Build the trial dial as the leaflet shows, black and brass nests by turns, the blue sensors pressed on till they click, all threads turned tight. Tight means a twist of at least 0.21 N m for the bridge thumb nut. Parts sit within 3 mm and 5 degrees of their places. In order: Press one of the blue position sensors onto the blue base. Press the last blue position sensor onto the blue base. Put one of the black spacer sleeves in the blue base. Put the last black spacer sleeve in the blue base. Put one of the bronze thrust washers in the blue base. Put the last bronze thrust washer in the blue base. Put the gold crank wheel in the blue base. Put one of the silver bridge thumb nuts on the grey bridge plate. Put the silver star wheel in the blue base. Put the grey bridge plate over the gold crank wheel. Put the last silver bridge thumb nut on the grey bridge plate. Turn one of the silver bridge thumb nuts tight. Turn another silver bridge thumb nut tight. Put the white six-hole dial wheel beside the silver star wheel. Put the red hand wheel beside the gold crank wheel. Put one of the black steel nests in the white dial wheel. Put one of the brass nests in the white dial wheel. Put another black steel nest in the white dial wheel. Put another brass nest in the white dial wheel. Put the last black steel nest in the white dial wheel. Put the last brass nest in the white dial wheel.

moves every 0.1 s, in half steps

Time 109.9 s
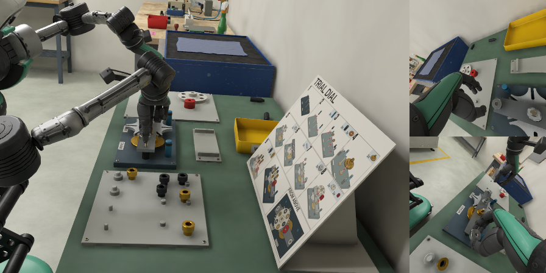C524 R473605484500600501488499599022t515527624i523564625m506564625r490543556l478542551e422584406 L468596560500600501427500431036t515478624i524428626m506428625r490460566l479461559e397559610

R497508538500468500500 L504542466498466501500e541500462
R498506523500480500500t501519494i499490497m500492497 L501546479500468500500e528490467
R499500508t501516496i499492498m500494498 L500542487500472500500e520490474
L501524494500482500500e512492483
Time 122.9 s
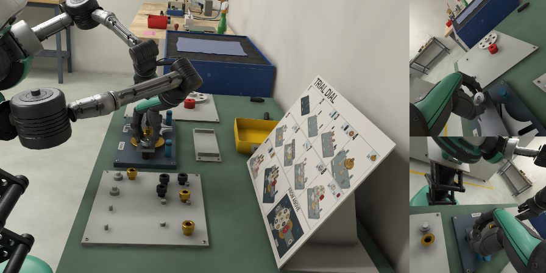C524 R473611490500600501419500558026t516526625i524567626m507567626r490540566l478539560e432575428 L469613555500600500512500401025t514473624i524433625m506433625r490459566l478461559e410547585

Rt499501500i500499500m500499500 Li500504500m500499500
Rt500508498i499497499m499497498l500500499 L497500500t501496499i499501500m500501499l501500500
Rt501515496i499494498m499495497r500500497l501500497 L499500498500500500500t501488498i499503499m500504498r500500498l501500499
Rt501519495i499492498m500493497 L499500498t501486497i499504498m500506498r500500497l501499497
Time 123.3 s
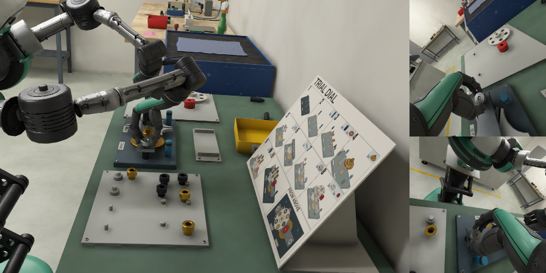C524 R473611490500600500413500549023t515527625i524565625m506566625r490540565l478539559e433575432 L469612555500600501522501403025t515474624i524434625m506434625r490459566l479461559e411548583

Rt501517495r500500497l501501497 Lt501490498m500505499r500500497
Rt501518495i498492498m500492498r500500497l501500498 Lt502489497i499506498m500506498r500500497l501500497
Rl500500498 Li499506499r500500497l500500498
R497498500r500500497l500500498 Lr500500497l500500498
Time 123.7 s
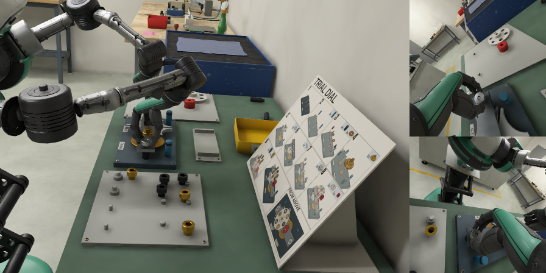C524 R473611490500600500413500549022t515528624i524565625m506565625r490540561l479540555e433575432 L469612555500600501523501403023t515472624i524434625m506434625r490459562l479461555e411548583

Lr500500497l500499498
Rm500492497r500501497l500501498
Lt501489497r500499497l500499498
hold
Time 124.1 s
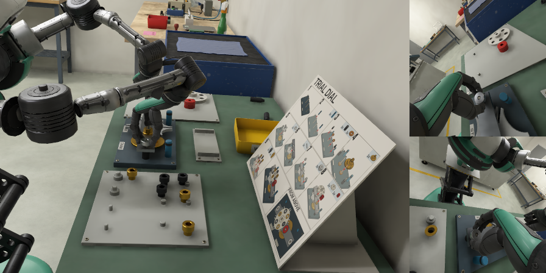C524 R473611490500600500413500549022t515528625i523564625m506565625r490541558l479541553e433575432 L469612555500600501523501403023t515472624i524434625m506434625r490459559l478459553e411548583

Rr500501499l500501498
R497498500499524498500 L498498501500524500500r500499499l500499499
R497500500499566498500 L498498501500568500500e472484535
R497500500500598500500t502518495r499501499 L498498501500600500500
